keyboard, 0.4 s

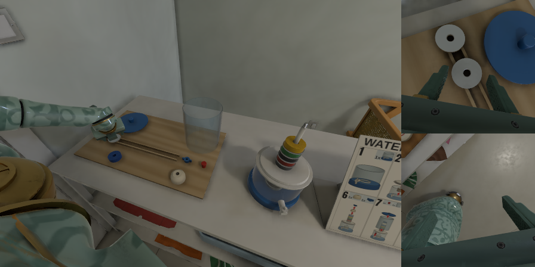R 437 600 -139, 0 100 0, 72 0 -69, 110. L -398 507 543, -31 83 47, 83 -1 55, 65. Base. Head 36 42. Camera 1337, 0 67 74, 100 0 0

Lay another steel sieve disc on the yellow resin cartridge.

L> a5 f13 w7
